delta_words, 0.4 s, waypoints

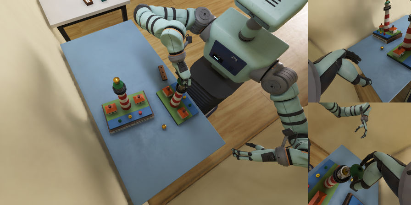R 148 520 325, 7 100 4, 43 1 -90, 23, tips 13 15 91, 14 63 92, 5 37 53. L 400 599 51, -17 90 40, 92 0 40, 59, tips 12 -4 104, 18 -76 105, 4 -75 105. Base. Camera 819, 4 92 39, 100 -5 0

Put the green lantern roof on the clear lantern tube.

R right 10 down 2 away 5 tipaway 3 tipright 7 close 15t500505498i501492498m500500500 L right 0 open 1t500500500i500500500m500500500 B500500500
